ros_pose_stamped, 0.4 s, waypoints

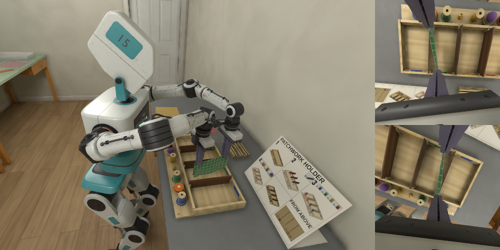R 435 -62 168, 0 0 -100, 53 -85 0, 2. L 560 18 167, 0 0 -100, -53 85 0, 2. Base. Camera 423 -748 803, -7 84 -53, 99 13 7
right_pose: {position: {x: 0.4345, y: -0.0622, z: 0.1679}, orientation: {x: 0.961, y: 0.278, z: 0.000, w: 0.001}}
right_gripper: {position: 0.0022}
left_pose: {position: {x: 0.5600, y: 0.0176, z: 0.1674}, orientation: {x: 0.274, y: -0.962, z: -0.001, w: 0.001}}
left_gripper: {position: 0.0019}
base: {forward: 0.0000, left: 0.0000, turn_left: 0.000}

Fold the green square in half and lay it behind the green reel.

right_pose: {position: {x: 0.4345, y: -0.0622, z: 0.1639}, orientation: {x: 0.964, y: 0.265, z: 0.000, w: 0.001}}
right_gripper: {position: 0.0050}
left_pose: {position: {x: 0.5625, y: 0.0139, z: 0.1634}, orientation: {x: 0.266, y: -0.964, z: -0.001, w: 0.001}}
left_gripper: {position: 0.0000}
